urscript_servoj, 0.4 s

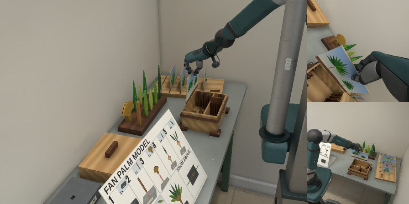R joints -61 16 119 -3 -28, 331 482 256, 36 7 -93, 11 99 11, 1, tips 16 38 125, 21 54 126, 4 55 125. Torso joints 688. Base. Camera -909 306 833, 83 25 -50, 25 -97 -5
servoj([-1.0632, 0.2781, 2.0824, -0.0513, -0.4947])
rq_move(253)
set_thumb([0.016, 0.038, 0.125])
set_index([0.021, 0.054, 0.126])
set_middle([0.004, 0.055, 0.125])
set_torso([0.688])
set_base([0.000, 0.000, 0.0000])

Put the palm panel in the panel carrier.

servoj([-1.0343, 0.3334, 2.0126, 0.0031, -0.5210])
rq_move(255)
set_thumb([0.016, 0.043, 0.123])
set_index([0.021, 0.051, 0.124])
set_middle([0.004, 0.053, 0.124])
set_base([0.000, 0.000, 0.0001])
